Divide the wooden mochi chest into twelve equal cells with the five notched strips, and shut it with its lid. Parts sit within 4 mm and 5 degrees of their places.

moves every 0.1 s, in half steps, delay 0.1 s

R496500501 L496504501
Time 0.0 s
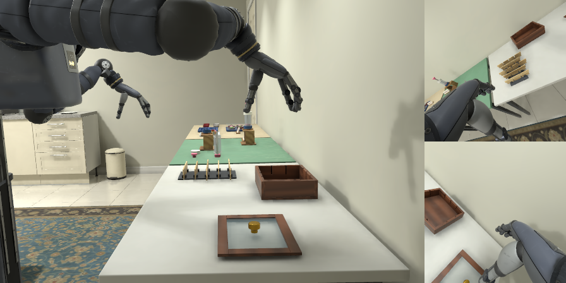C509 R538512469500600500598500518096t515488623i521606624m504606625r487607622l472604602e490476390 L420525614500600501402501482096t515512623i521394624m504394625r487393622l472396602e346517566

hold
Li501500500r500511501l500502501
L498502504i502500500m501500500r500542494l502524507
Li502500500m502500500r502563467l506554496
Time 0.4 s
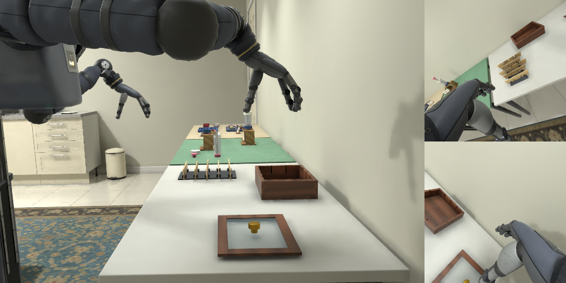C509 R538511469500600500598500518096t515488623i521606624m504606625r487607622l472604602e490476390 L420525614500600501402500482096t515512623i522395624m504394625r487401622l472398604e345517565

Lr503550448l507560468
Ll505537455
Ll501510466
Ll500500486
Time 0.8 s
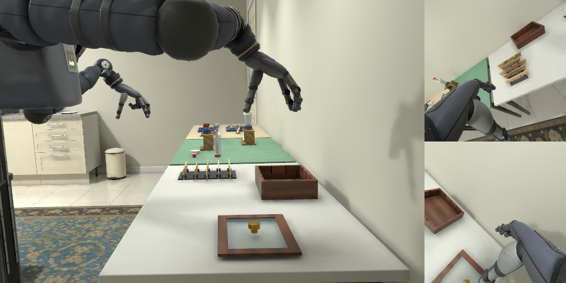C509 R538511469500600500598500518096t515488623i521606624m504606625r487607622l472604602e490476390 L420525614500600501402500482096t515512623i523394624m506394625r490461572l479462570e345517565

Lr500499495l500499494
R497506503 L498508504
R497520503e493520481 L497522503r500500498e504516507
R497538503e493538481 L497540503r500500499e504534507
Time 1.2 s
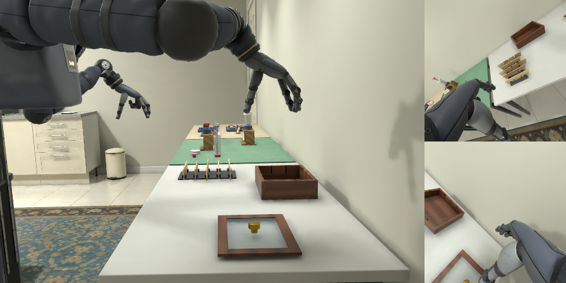C509 R538512469500600500598500518096t515488623i521606624m504606625r487607622l472604602e490476390 L420525614500600501402500482096t515512623i523394624m506394625r490460567l479461560e345517565

R497548503e493548481 L498550504e503542506
R497550503e492548480 L498552504e501540504
R497546503e493544481 L497548503e503538506
R496536501e493540481 L497538503e503534509
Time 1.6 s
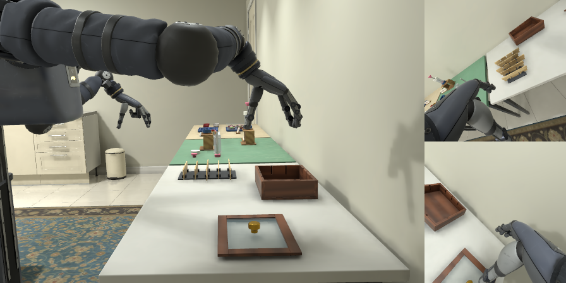C509 R538523469500600500598500518096t515488623i521606624m504606625r487607622l472604602e490485390 L420536614500600501402500482096t515512623i523394624m506394625r490460566l479461560e345526565

R497520503e495530483 L497524503e504526516
R497508503
hold
hold
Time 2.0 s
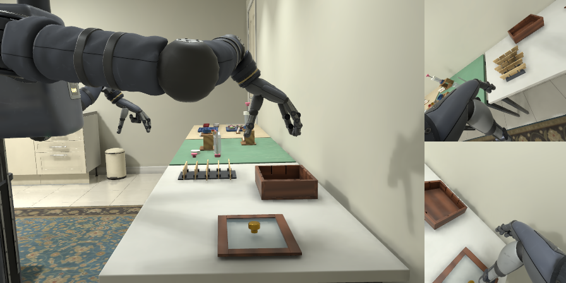C509 R538526469500600500598500518096t515488623i521606624m504606625r487607622l472604602e490491390 L420540614500600501402500482096t515512623i523394624m506394625r490460566l479461560e345533565

hold
hold
B500500498
B499500491
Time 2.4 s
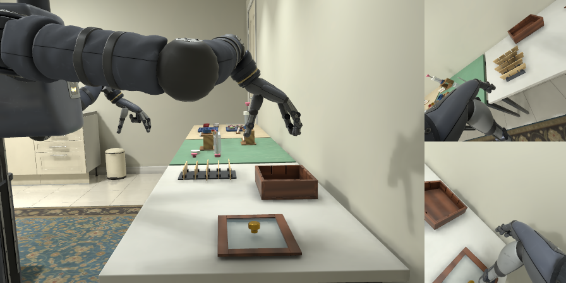C509 R538526469500600500598500518096t515488623i521606624m504606625r487607622l472604602e490491390 L420540614500600501402500482096t515512623i523394624m506394625r490460566l479461560e345532565

B498500480
L500502500 B497500470
R500502494 B496500461
L509496492 B495500452
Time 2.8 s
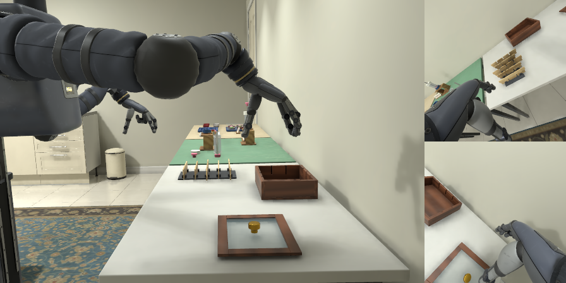C509 R535526460501600500599500512096t515488623i521606624m504606625r487607622l472604602e485491383 L428541613501600500401501488096t515512623i523394624m506394625r490460566l479461560e350532567

R510510482 B495500444
B495500438
B495500432
B494500428
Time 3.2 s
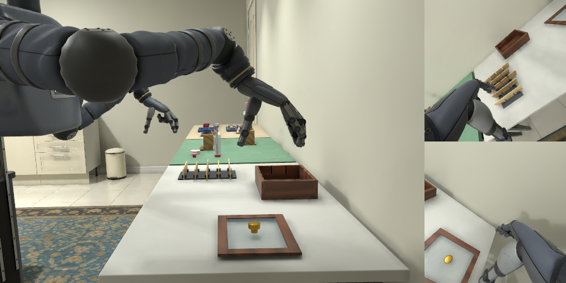C509 R531527430500600500600500494096t515488623i521606624m504606625r487607622l472604602e467492366 L452539601500600501400500506096t515512623i523394624m506394625r490460566l479461560e366532572

L497506506 B493501424
R499500501 B492501421
B493501420
B493501421
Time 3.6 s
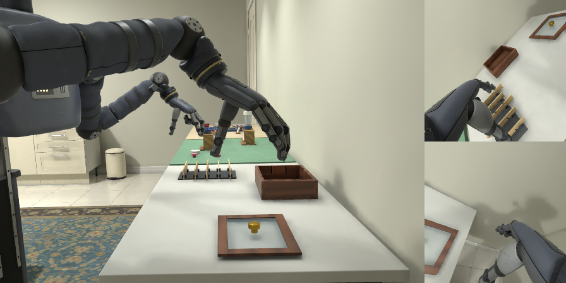C509 R515526398500600500596500470096t515488623i521606624m504606625r487607622l472604602e439492349 L479540582500600500404500529096t515512623i523394624m506394625r490460566l479461560e388532573

B493501423
B493501426
B494500430
B494500436
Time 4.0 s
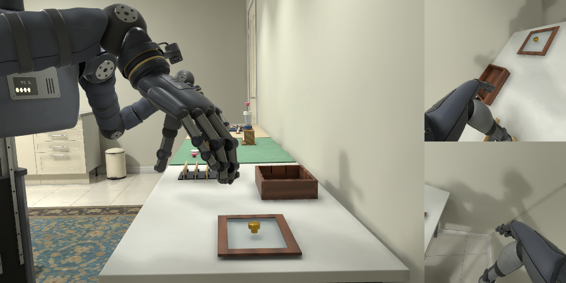C509 R493526369500600500586500449096t515488623i521606624m504606625r487607622l472604602e407492340 L500540557500600500414500551096t515512623i523394624m506394625r490460566l479461560e410532569

B494500442
B495500449
R500502503 B497500457
L500502503 B497500466
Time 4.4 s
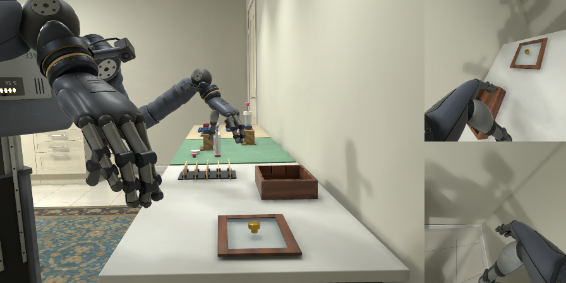C509 R472526352500600500576500435096t515488623i521606624m504606625r487607622l472604602e381492337 L512540535501600500424500565096t515512623i523394624m506394625r490460566l479461560e426532563

R503502500 B498500476
R501502501 B499500486
R503500503 L498502504
hold
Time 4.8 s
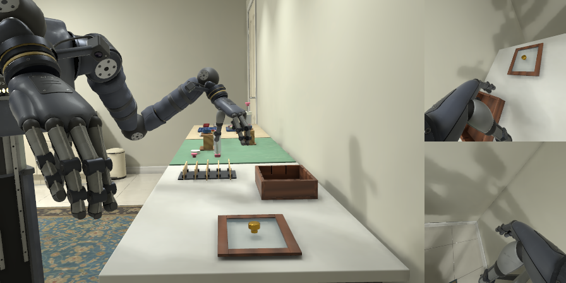C509 R464526346500600500572500430096t515488623i521606624m504606625r487607622l472604602e370492338 L515540527501600500428500570096t515512623i523394624m506394625r490460566l479461560e433532559

hold
hold
L499502499
hold
hold
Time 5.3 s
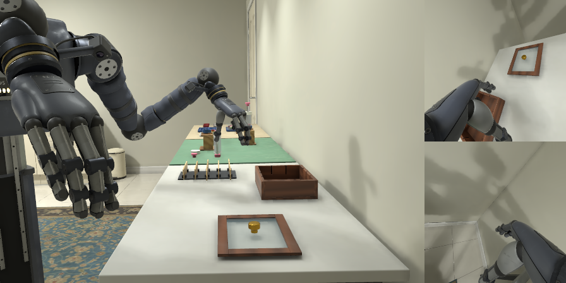C509 R465526347500600500572500430096t515488623i521606624m504606625r487607622l472604602e371492338 L515540527501600500428500570096t515512623i523394624m506394625r490460566l479461560e433532559

L497506511500496500500t500498501i500503501m500502500
L492510527500492500500t500490501i500513501m500510500
L484516550499484499500t500489501i500514501m500512500
L475522573499478499500t500487501i501511500m500512500
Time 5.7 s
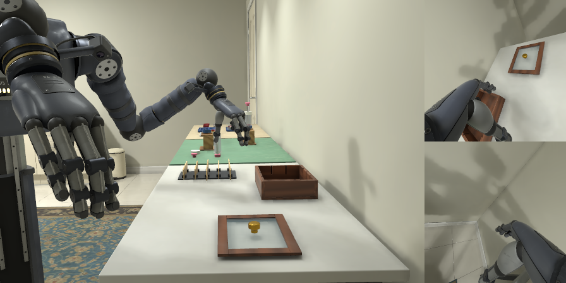C509 R465526347500600500572500430096t515488623i521606624m504606625r487607622l472604602e371492338 L514541530501600500426500567095t515509624i523400626m506397625r490460566l479461560e431533559

L470526588500472497500t500488500i501510500m500512500
L469528595500470497500t500488500i500511500m500512500
L469528598500468497500t500489500i500511500m500512500
L469530598500468497500t500489500i500511500m500512500
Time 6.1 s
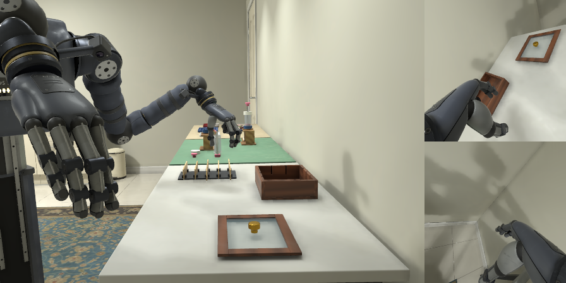C509 R465526347500600500572500430096t515488623i521606624m504606625r487607622l472604602e371492338 L509545548503600499414503551062t515492625i524416626m506414625r490460566l479461560e419535556

L470530597499470499500t500490500i500512500m500512500
L470528597499470499500t500491500i500512500m500512500
L470528600500468497500t500491500i500506500m500505500
L469530598500468497500t500495500i500504500m500505500
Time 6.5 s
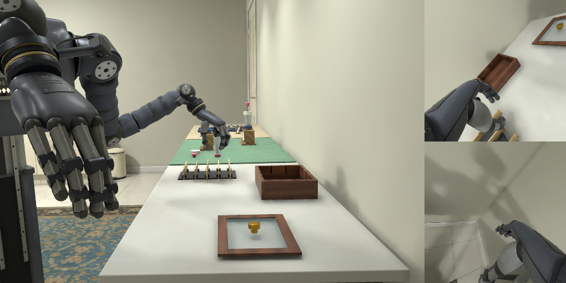C509 R465526347500600500572500430096t515488623i521606624m504606625r487607622l472604602e371492338 L502551570504600499405505529035t515480625i524431626m506429625r490460566l479461560e411536554

L469534595500468497500t500496500
L473538588500470497500t500497499i500503499m500502499
L480556563501480499500t501487497i499506498m500506498r500499498l500500498
L490570534500490500500t500498500i500499500m501501500r500499500l501500500
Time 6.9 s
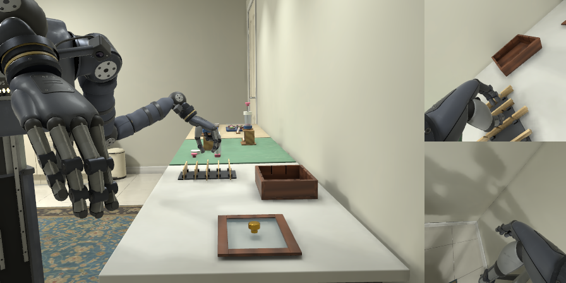C509 R465526347500600500572500430096t515488623i521606624m504606625r487607622l472604602e371492338 L496558591507600499400507506024t515474624i524435626m506434625r490460566l479461560e407537553

L497560511i500498501
L500538503r500500501l500500501e505512487
L499520499503500500500i500499500
hold
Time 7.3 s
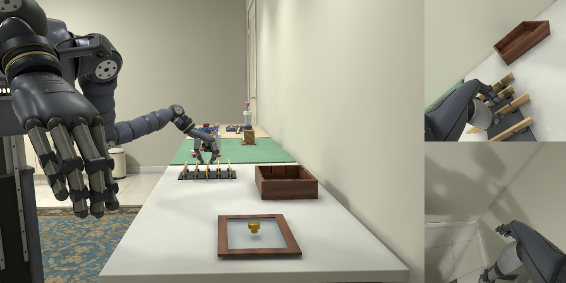C509 R465526347500600500572500430096t515488623i521606624m504606625r487607622l472604602e371492338 L494570596507600499400507501021t515471624i524435626m507435625r490459566l479461560e408539550

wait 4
L500502500
hold
hold
L500512500
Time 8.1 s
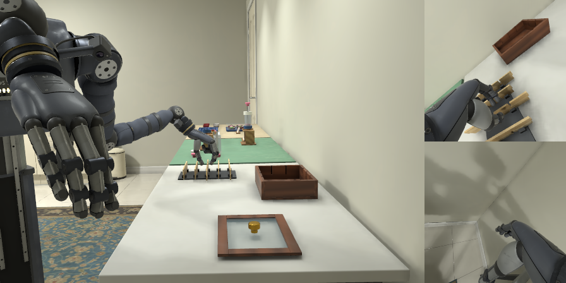C509 R465526347500600500572500430096t515488623i521606624m504606625r487607622l472604602e371492338 L494571596507600500400507501022t515471624i524435625m507435625r490459566l479461560e408540549

L500520500t500496500i500504500m500504500
L500530500t500496499i500501499m499501499l500500499
L500536500t501490498i499504499m499504499r500500498l500500498
L501532499t500498500i500501500m500501500r500501500l501500500
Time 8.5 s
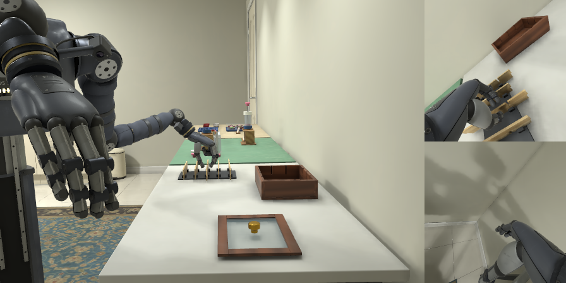C509 R465526347500600500572500430096t515488623i521606624m504606625r487607622l472604602e371492338 L494575596507600500400507501017t515469624i524437625m507437625r490459566l478461560e408541548

L501524499t500494499i500504500m500504500r500500499l501500499
L500514500t499503501i501501501m500500501r500500501l500500501
Lt500498500i500501500m500501500
Lt500504501m500499500l500500501
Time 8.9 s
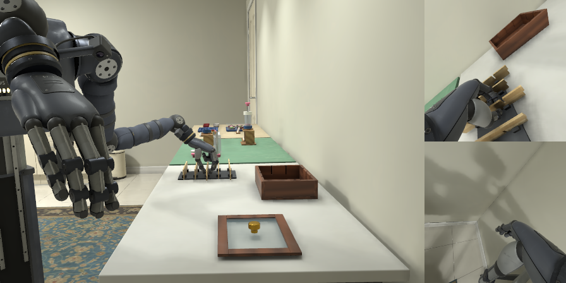C509 R465526347500600500572500430096t515488623i521606624m504606625r487607622l472604602e371492338 L495580595507600500400507501009t515463623i524440625m506440625r490460565l479461559e409542547

Lt500498500i500504500m500504500
Lt500497500
Lt500496500i500504500m500504500
Lt500497500i500505500m500505500
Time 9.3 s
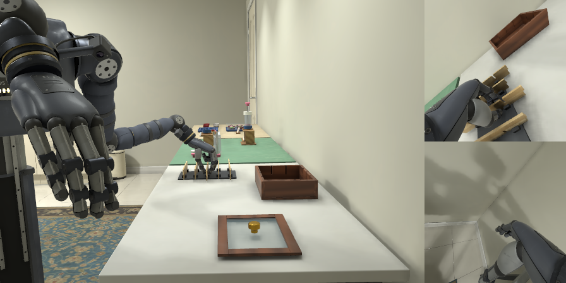C509 R465526347500600500572500430096t515488623i521606624m504606625r487607622l472604602e371492338 L495580595507600500400507501005t515463624i524442626m506443625r490460566l479461560e409542547

L500502500t500497500i500505500
Lt500501500i500506500m501500500
Lt500496499i499502499m500501499
Lt501489496i498504497m499504497r500500498l500500498
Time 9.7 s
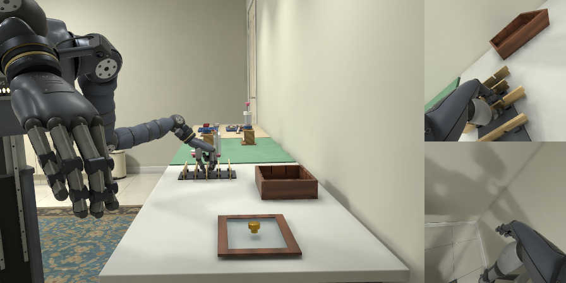C509 R465526347500600500572500430096t515488623i521606624m504606625r487607622l472604602e371492338 L495579596507600500400507501002t515463625i524446626m507445626r490460566l479461560e409542547

Lt502483493i498507496m499508496r500500497l501500497
Lt502484494
L499500501t501491497i499507498m500505498r500500497l501499497
L500490500t501490496i498507497m500506497r500500497
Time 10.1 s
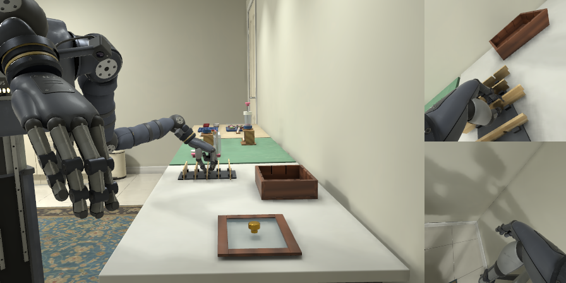C509 R465526347500600500572500430096t515488623i521606624m504606625r487607622l472604602e371492338 L495580595507600500400507501000t515460623i524445625m506445625r490460563l479461557e409542547

L500476500t501488496i498509497m499507497l500500498
L500448500t501489496i499507497r500500497l500500498
L501426499t501491497i499505498m499505498l500500498
L510416490t501490497r500499497l500499498
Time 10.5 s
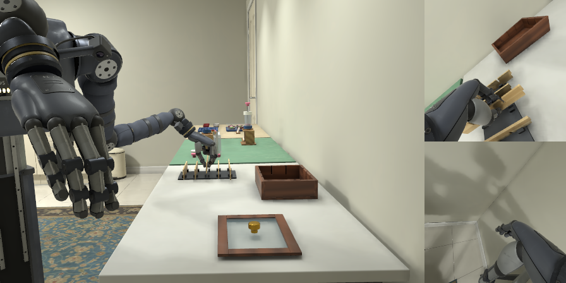C509 R465526347500600500572500430096t515488623i521606624m504606625r487607622l472604602e371492338 L495571595507600500400507501000t515460624i524446625m506446625r491460560l479460554e408540548

L525422477l500499498
L548452455r499499498e528496512
L567486437e541510500
L577502427500502500500r499499499l500499499e545514496
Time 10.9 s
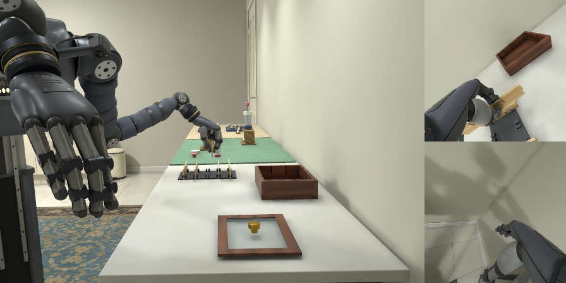C509 R465526347500600500572500430096t515488623i521606624m504606625r487607622l472604602e371492338 L502557588507600500400507501000t515460624i523446625m506446625r490459557l479459552e410537553

L577504427e548512496
L576502429
L573500429r500498499
L574502427
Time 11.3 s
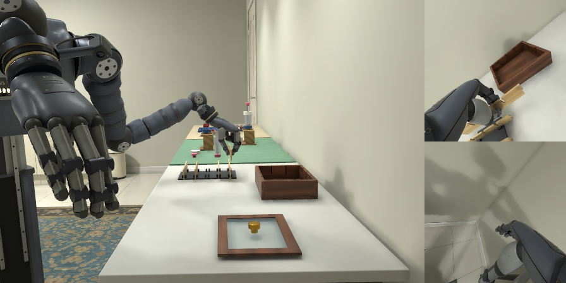C509 R465526347500600500572500430096t515488623i521606624m504606625r487607622l472604602e371492338 L519558572507600500400507502000t515460624i523446625m506446625r490458556l478458551e421540551

L577502427
L576502429499502499500
L574502427
L574502427
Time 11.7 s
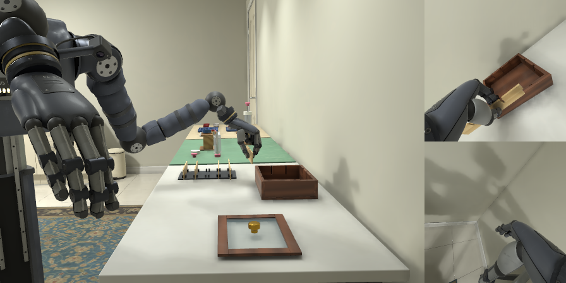C509 R465526347500600500572500430096t515488623i521606624m504606625r487607622l472604602e371492338 L536558556507600500400507503000t515460624i523446625m506446625r490457556l478458551e434542549

L574502430t500490496i499506498
L566510438t501488495i499507497m500506496
L553520448t501486494i499508497m500507496
L531526468i498508497
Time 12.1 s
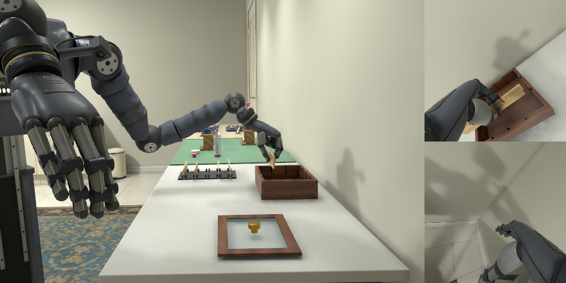C509 R465526347500600500572500430096t515488623i521606624m504606625r487607622l472604602e371492338 L551559541507600500400507503000t515460624i524446625m506446625r490457556l478458551e448541546

L512526489
L501518499t501488496i498506498m500506498
Lt500491497i499505498m500505498
hold
